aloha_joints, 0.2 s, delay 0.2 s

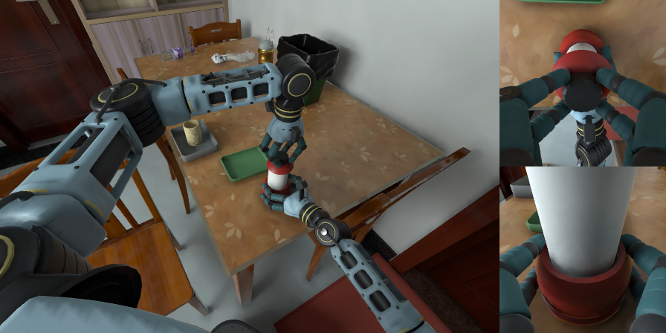R joints 27 11 -56 79 -112 14 -132, 526 139 36, 50 83 -24, 85 -52 0, 66, tips 20 -40 131, 19 43 131, -19 50 131, -19 -50 131. L joints 87 32 -83 85 87 -95 -167, 526 137 162, 0 -1 -100, 78 -63 0, 24, tips 20 20 128, 19 -20 129, -19 -19 129, -19 21 129. Torso joints 639. Base. Head 26 48. Camera 124 35 578, 60 29 -74, 44 -90 0
[1.520, 0.565, -1.450, 1.478, 1.524, -1.656, -2.913, 0.22, 0.020, 0.020, 0.128, 0.019, -0.020, 0.129, -0.019, -0.019, 0.129, -0.019, 0.021, 0.129, 0.470, 0.194, -0.976, 1.379, -1.947, 0.238, -2.301, 0.60, 0.020, -0.040, 0.131, 0.019, 0.043, 0.131, -0.019, 0.050, 0.131, -0.019, -0.050, 0.131, 0.639, 0.000, 0.000, 0.000, 0.453, 0.837]

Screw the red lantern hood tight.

[1.509, 0.566, -1.437, 1.480, 1.512, -1.659, -2.299, 0.22, 0.020, 0.019, 0.128, 0.019, -0.021, 0.129, -0.019, -0.022, 0.130, -0.019, 0.021, 0.129, 0.468, 0.194, -0.974, 1.378, -1.955, 0.244, -2.296, 0.46, 0.017, -0.011, 0.126, 0.026, -0.005, 0.116, -0.007, -0.005, 0.117, -0.008, 0.005, 0.115, 0.638, 0.000, 0.000, 0.000, 0.452, 0.837]
